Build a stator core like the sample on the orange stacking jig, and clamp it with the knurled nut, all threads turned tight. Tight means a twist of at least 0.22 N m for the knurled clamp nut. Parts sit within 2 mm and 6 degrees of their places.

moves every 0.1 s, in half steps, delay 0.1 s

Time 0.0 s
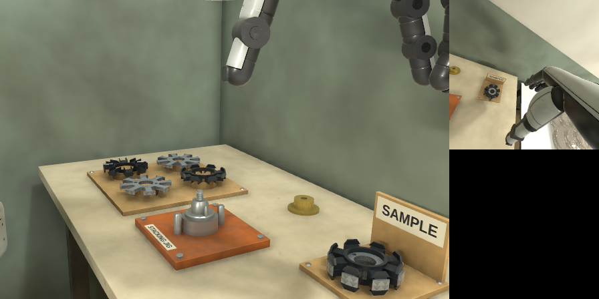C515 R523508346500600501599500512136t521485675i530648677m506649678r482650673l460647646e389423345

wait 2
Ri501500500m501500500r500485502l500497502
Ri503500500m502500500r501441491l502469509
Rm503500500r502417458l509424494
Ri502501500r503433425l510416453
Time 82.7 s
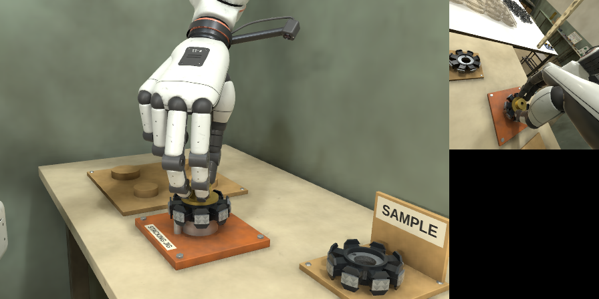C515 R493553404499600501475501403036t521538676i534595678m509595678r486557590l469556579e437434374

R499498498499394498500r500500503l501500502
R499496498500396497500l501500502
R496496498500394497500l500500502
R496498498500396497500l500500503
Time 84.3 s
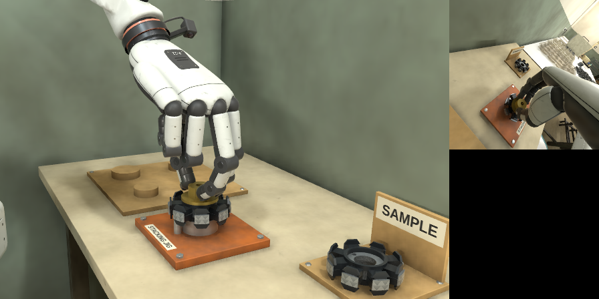C515 R492554404501600501564500423023t521544676i533588678m509588677r486557587l470557578e417424359

R503498500500598503500t502520494m500490496r500501496l500501497
R502498499500600503500t502519494i499491497r500501496l500501497
R502498499501596502500t502516496m500491497l500501497
R502498499501598502500t502515496i499492498m499492497r499502498
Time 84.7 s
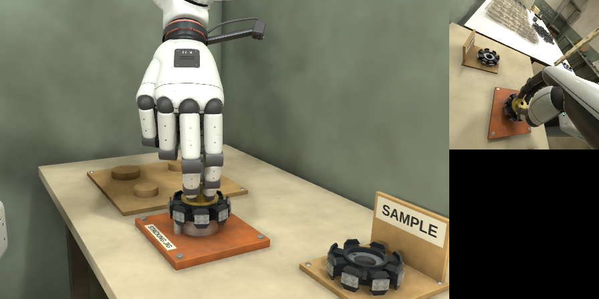C515 R493554404501600500485500401023t521544676i534588678m509589678r486558582l470558574e434432374

R502498499501598502500t502513496i499493498r499502498l500501498
R502498499501600502500t502513497m500493497
R500498497501598502500t501511497i498494498r500502499
R500498497503596500500t501508498i499496499m500495498
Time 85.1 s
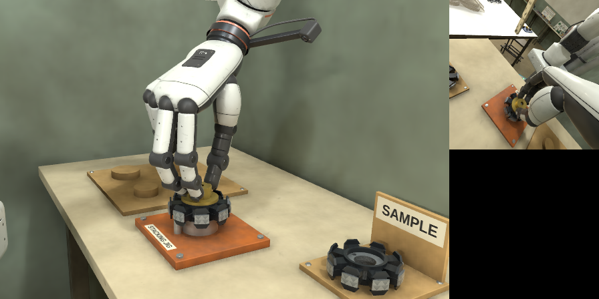C515 R493554404500600499428500431023t521544676i534589678m509589678r486559580l469559572e443437375

R500498497503600500500t500503500i500499500m499499500r500500501
R500498497503590500500t500500499i501500500m499501500r500499500
R500498497503554500500t500499500i500501500m500501500r500499500
R499498498504518499500t500498500i500502500m500502500
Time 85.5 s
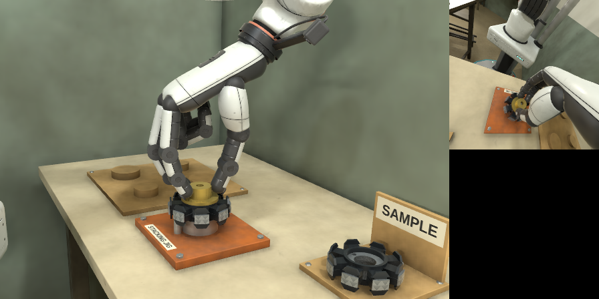C515 R493554404500600498400499492026t521543676i535590678m508590678r486559580l469559572e449437369

Rt501498500i500503500m500502500
Rt500497500i500504500m500504500
Rm500504500r500499502l500499502
Ri499502500l500499504
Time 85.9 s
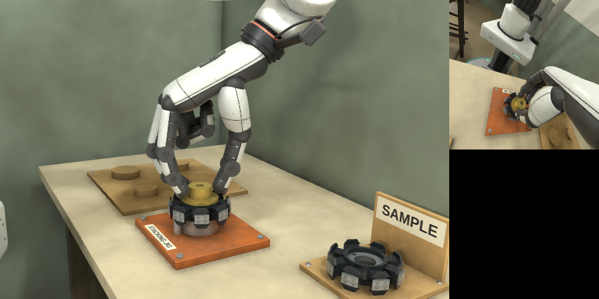C515 R493554404500600500400500494033t521540676i535594678m508593678r486559580l469559572e448437367

R498498497500490500500r500498508l500498504
R498496497500452500500m501500500l501498507
R498496497500414500500l501500505
R497496500500400500500r500500503l501500504
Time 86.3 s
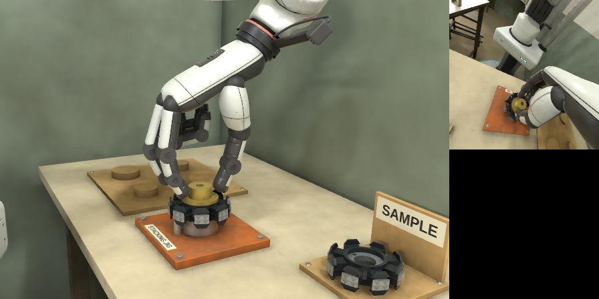C515 R493553404500600501405500469035t521539676i534595678m509595678r486557588l469556579e448437369

R497498500498398501500r500500503l500500502
R497498500497398500500r500500503l500500502
R498498501498398497500r500500503l500500502
R497498500499396498500r500500503
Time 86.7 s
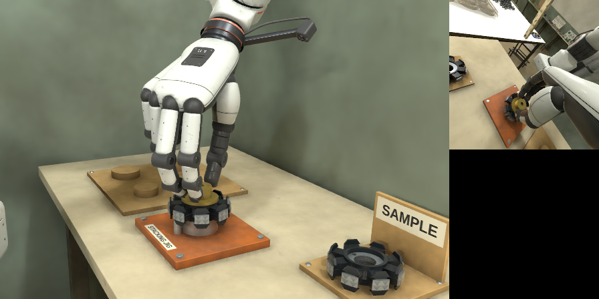C515 R493553404500600501463501407035t521539676i534595678m509595678r486557592l469557583e438434374

R499498498497402500500t500502501i500496500m500496500l501499502
R499500498498420497500t500504501i500494500m500494500
R497500500499442498500t500505500i500494500m500494500
R497500500499470498500t501506499i500497499m500497499r500500499
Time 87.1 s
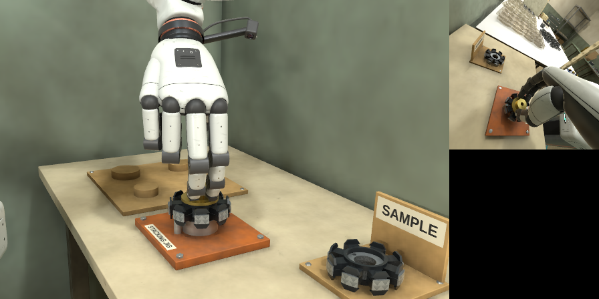C515 R493554404499600501519501402028t521541677i534590678m509590678r486557594l470556585e429429371

R499500498499500498500t501514496i499494498m499494497r500501496l500500497
R500500497500544500500t502520494i498490497m499491496r500500496l501500496
R500498497500578500500t501517495i498491498r500500496l501501496
R500498497500592500500r500500496l501501496
